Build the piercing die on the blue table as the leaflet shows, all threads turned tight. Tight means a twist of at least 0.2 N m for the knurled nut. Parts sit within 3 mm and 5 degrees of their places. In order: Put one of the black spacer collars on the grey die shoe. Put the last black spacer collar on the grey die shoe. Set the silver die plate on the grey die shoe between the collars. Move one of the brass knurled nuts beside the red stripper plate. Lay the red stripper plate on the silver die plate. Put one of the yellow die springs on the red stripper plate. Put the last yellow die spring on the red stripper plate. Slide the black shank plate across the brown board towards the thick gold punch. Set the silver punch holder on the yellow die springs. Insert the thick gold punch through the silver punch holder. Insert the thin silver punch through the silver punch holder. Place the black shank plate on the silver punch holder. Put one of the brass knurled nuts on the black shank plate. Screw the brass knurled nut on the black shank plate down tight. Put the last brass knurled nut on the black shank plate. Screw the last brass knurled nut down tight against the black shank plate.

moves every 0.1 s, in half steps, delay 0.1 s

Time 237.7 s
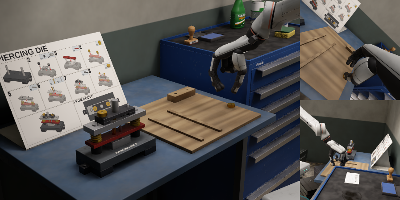C523 R568641616499600499419500558032t522540676i534593678m509594678r486558594l470556585e629544507

R514548510
R504526500
R502508499
hold
hold
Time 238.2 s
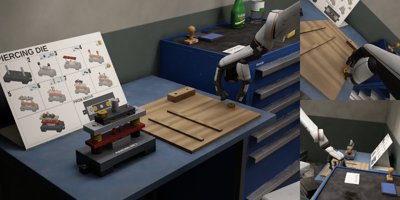C523 R572649619500600499418500557032t522540676i534593678m509594678r486558594l470556585e627544514

hold
hold
R503510496503502501500
R503522496
R503526496
R502522499
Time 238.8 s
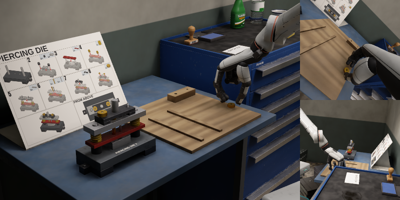C523 R572652619500600501418500558032t522540676i534593678m509594678r486558594l470556585e627544513

R502512499
hold
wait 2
R501502497
R499506498
R502498499
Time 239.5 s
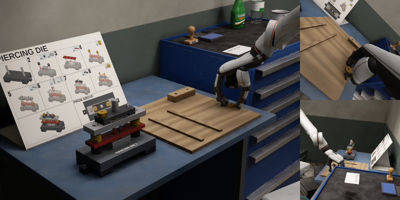C523 R572655619500600501419500558032t522540676i534593678m509594678r486558594l470556585e627545515

R502498499t500502500m500499500
Rt500506499i499498499m500497499r500500496l500500497
Rt500507499i499497500m500496499l501500496
Rr500500496
Ri500498500r499500496l501501496
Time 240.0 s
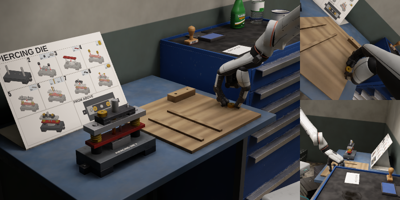C523 R572655619500600501418500558026t522544675i533592677m509591677r486557590l470556582e627545515

Rt500495501i501501500m500502501r499500499l500500499
Rt500499501i501497500m500497501r500500505l500499505
Rt500500501
Rt500503501m500496501
Rt500503500i500496500m500495500
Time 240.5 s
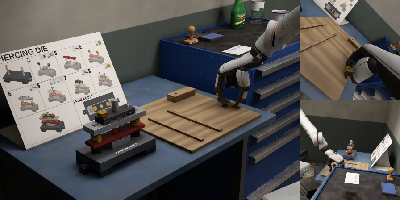C523 R572655619500600501418500558023t522544676i534588678m509588678r486557592l470555584e627545515

Rt500504500m500495500
Rt499500500i500496500m500499499
Rt500502499i499500500m500498499
Rt500506498i499499499m500497498r500500498l500501498
Rt501510497i499498499m499495498r500500496l501500496
